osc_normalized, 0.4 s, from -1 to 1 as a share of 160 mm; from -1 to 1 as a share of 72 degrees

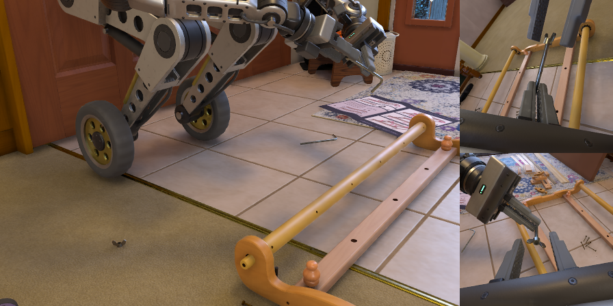R 456 91 345, 33 79 -52, 94 -24 23, 40. L 476 158 309, 60 -68 -42, -69 -18 -70, 5. Camera 962 -801 535, -64 67 -38, 73 68 -3

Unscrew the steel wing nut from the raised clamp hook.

[-0.001, -0.001, 0.001, 0.113, 0.269, -0.185, 0.27, -0.002, 0.004, -0.001, -0.022, -0.040, 0.027, 0.99]
